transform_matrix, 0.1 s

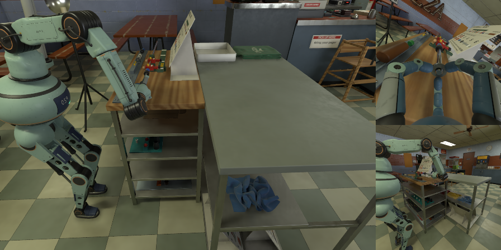R 473 11 905, -2 100 1, 100 2 0, 28, tips 0 -20 132, 20 11 131, -20 11 131. Base. Camera 657 -991 1332, 3 83 -56, 100 -4 0
matrix: -0.002 1.000 -0.020 0.473 -0.010 0.020 1.000 0.011 1.000 0.002 0.010 0.905; gripper: 0.028; thumb: 0.000 -0.020 0.132; index: 0.020 0.011 0.131; middle: -0.020 0.011 0.131
base: 0.000 0.000 0.000

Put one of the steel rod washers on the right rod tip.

matrix: -0.002 1.000 -0.019 0.473 -0.010 0.019 1.000 0.012 1.000 0.003 0.010 0.905; gripper: 0.013; thumb: 0.000 -0.018 0.131; index: 0.018 0.010 0.130; middle: -0.016 0.010 0.130
